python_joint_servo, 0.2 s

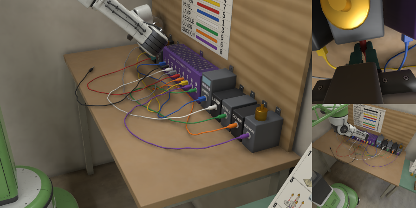R joints 25 49 -104 114 37 -96 90, 719 246 904, 19 0 -98, 1 -100 0, 12. Torso joints 551. Base. Camera 121 -1336 1553, 32 82 -48, 93 -37 -2
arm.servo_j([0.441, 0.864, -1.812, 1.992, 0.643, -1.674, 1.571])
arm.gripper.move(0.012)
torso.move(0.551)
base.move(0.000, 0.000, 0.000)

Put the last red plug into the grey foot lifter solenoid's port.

arm.servo_j([0.436, 0.878, -1.801, 1.964, 0.635, -1.647, 1.552])
arm.gripper.move(0.000)
